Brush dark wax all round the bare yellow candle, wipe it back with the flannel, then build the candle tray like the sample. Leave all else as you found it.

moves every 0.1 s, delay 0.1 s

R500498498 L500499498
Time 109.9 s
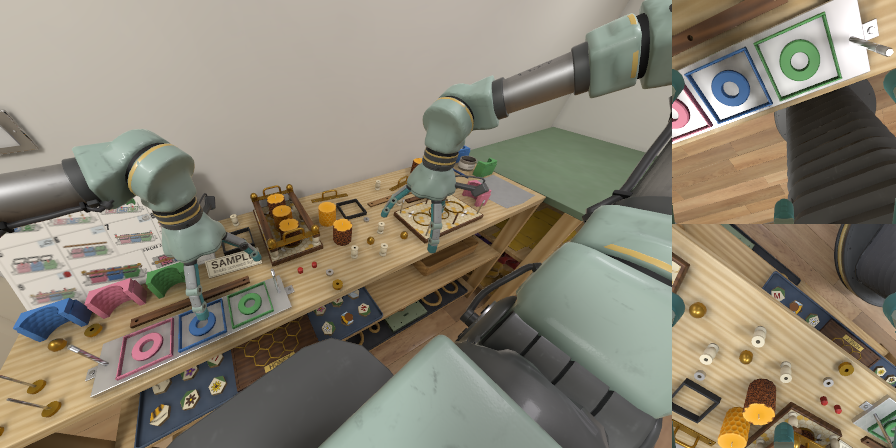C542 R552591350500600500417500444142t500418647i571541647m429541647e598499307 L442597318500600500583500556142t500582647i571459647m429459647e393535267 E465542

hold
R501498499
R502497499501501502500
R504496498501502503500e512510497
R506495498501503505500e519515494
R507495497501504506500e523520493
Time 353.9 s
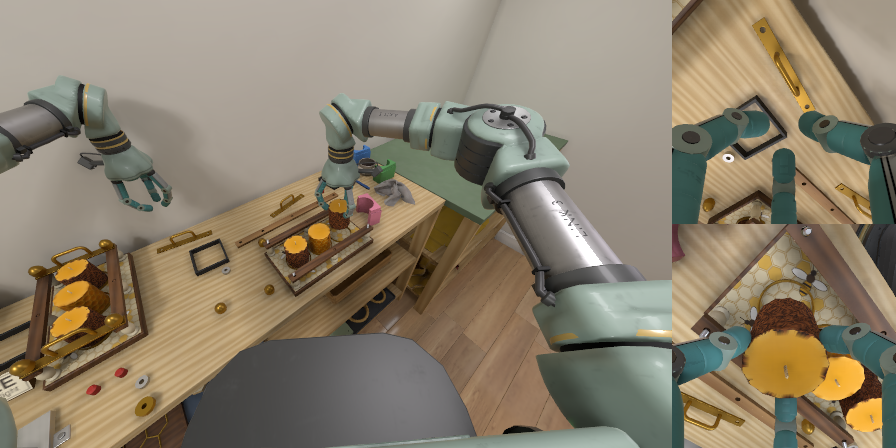C545 R506606370500600500445500417056t500465646i531519646m468520646e561540326 L384597366501600500450500587025t500521646i518490646m482490646e384539294 E496545

hold
hold
hold
L503498498
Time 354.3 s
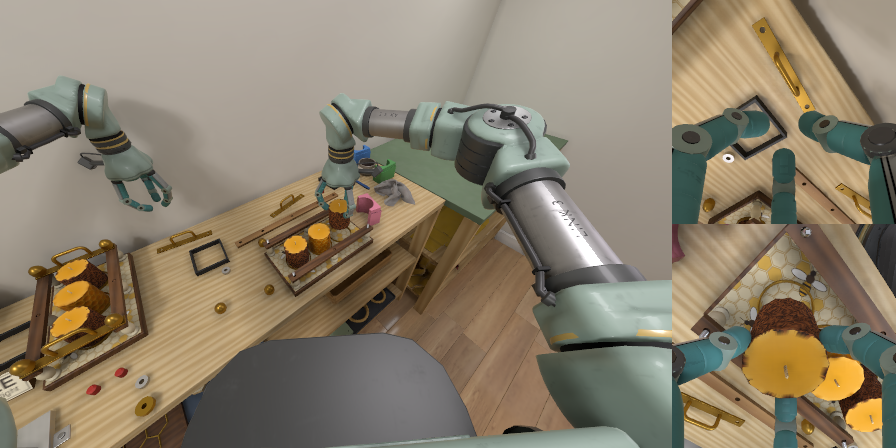C545 R506606370500600500445500417056t500465646i531519646m468520646e561540326 L384597366500600500450500587025t500521646i518490646m482490646e384539294 E496545

Rt501515495m522488492
L503498498
hold
hold
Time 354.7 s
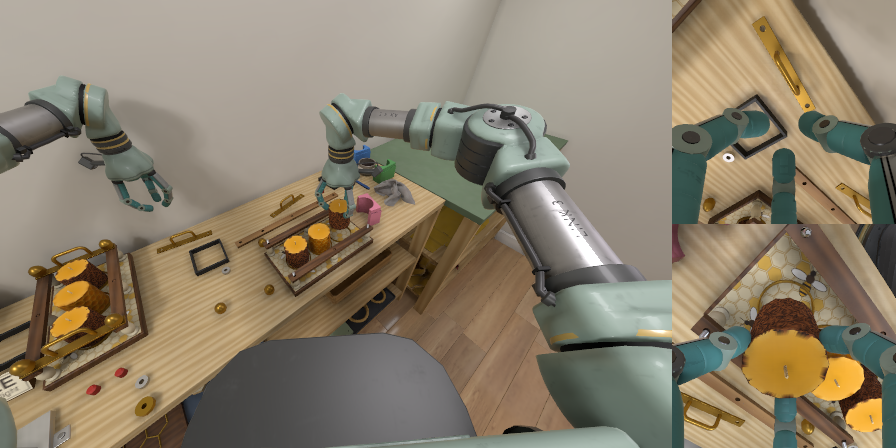C545 R506606370500600500445500417056t500465646i531519646m468520646e561540326 L384597366500600500451500587025t500521646i518490646m482490646e384539294 E496545

R501506498 L501506498
R502514498 L501516498
R502522498 L501530498
R502524499 L500541499
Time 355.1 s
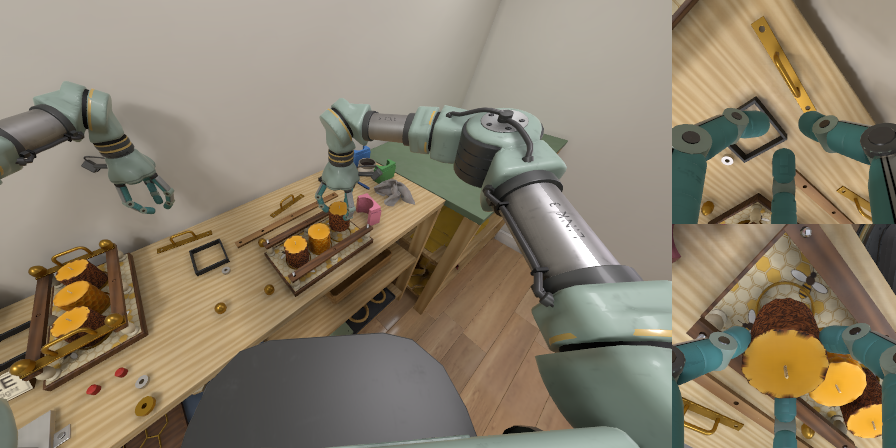C545 R506609370500600500445500417056t500465646i531519646m468520646e561542326 L384600366500600500451500587025t500521646i518490646m482490646e383540294 E496545

R501521498 L499549499
R501516498 L499552499
R501511498 L500550498
R502508498 L500546498
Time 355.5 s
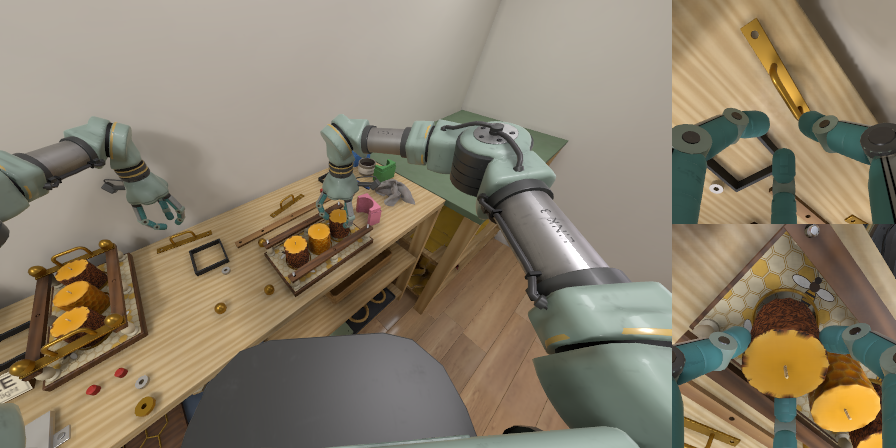C545 R506616370500600500445500417056t500465646i531519646m468520646e561546326 L384617366501600500451500587025t500521646i518490646m482490646e383549295 E496545

R502504499 L501537498
L501528499
L501516499
hold
